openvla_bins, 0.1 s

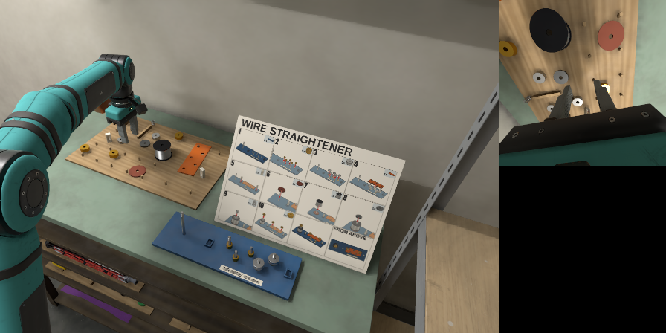R -384 -100 1100, -6 74 67, -38 60 -71, 41. Camera 763, 7 -74 -67

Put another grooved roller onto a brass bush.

120 127 137 128 128 128 95
